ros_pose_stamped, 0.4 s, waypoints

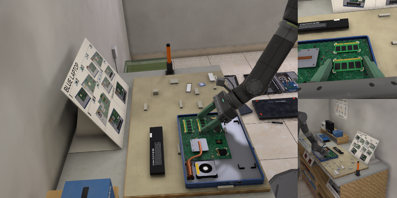R 487 329 50, 69 35 -63, 45 -89 0, 73. Base. Camera 226 1138 724, 42 -72 -55, -89 -44 -10
pose: {position: {x: 0.4875, y: 0.3288, z: 0.0499}, orientation: {x: -0.880, y: -0.207, z: -0.416, w: 0.099}}
gripper: {position: 0.0732}
base: {forward: 0.0000, left: 0.0000, turn_left: 0.000}

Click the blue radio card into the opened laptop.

pose: {position: {x: 0.4925, y: 0.3120, z: 0.0682}, orientation: {x: -0.879, y: -0.202, z: -0.420, w: 0.098}}
gripper: {position: 0.0412}
base: {forward: 0.0002, left: -0.0003, turn_left: 0.000}
